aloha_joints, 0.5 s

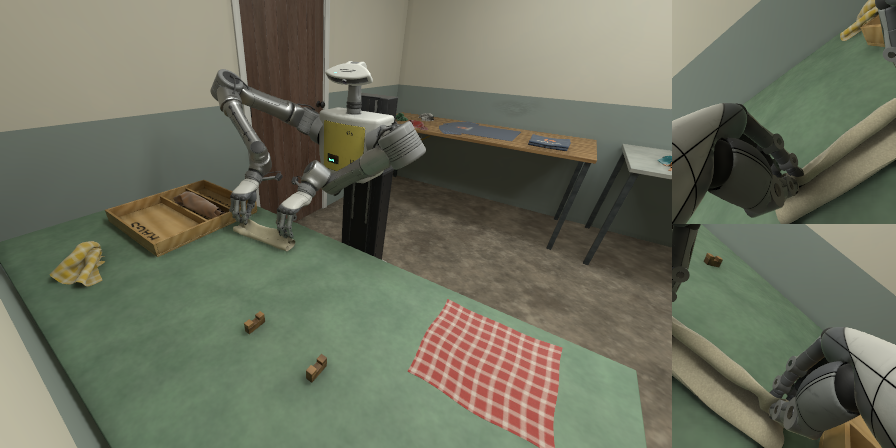R joints 111 48 -114 117 -144 49 -71, 619 -75 866, 25 7 -97, 93 26 25, 0, tips 18 47 133, 26 58 135, 7 58 135, -12 53 132. L joints 96 52 -114 135 25 -80 128, 590 106 868, 26 1 -97, -96 -8 -26, 0, tips 18 -47 132, 29 -56 135, 6 -58 136, -12 -51 131. Torso joints 604. Base. Camera 1196 766 1410, -70 -52 -50, -61 79 3
[1.672, 0.915, -1.992, 2.358, 0.428, -1.405, 2.229, 0.00, 0.018, -0.047, 0.132, 0.029, -0.056, 0.135, 0.006, -0.058, 0.136, -0.012, -0.051, 0.131, 1.935, 0.835, -1.997, 2.039, -2.512, 0.862, -1.240, 0.00, 0.018, 0.047, 0.133, 0.026, 0.058, 0.135, 0.007, 0.058, 0.135, -0.012, 0.053, 0.132, 0.604, 0.000, 0.000, 0.000]

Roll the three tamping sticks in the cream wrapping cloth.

[1.640, 0.891, -2.013, 2.412, 0.339, -1.499, 2.267, 0.00, 0.021, -0.072, 0.120, 0.021, -0.039, 0.127, 0.006, -0.047, 0.131, -0.012, -0.051, 0.131, 1.891, 0.861, -1.963, 2.146, -2.633, 0.977, -1.171, 0.00, 0.021, 0.074, 0.120, 0.022, 0.043, 0.128, 0.006, 0.049, 0.131, -0.012, 0.053, 0.132, 0.604, 0.000, 0.000, 0.000]
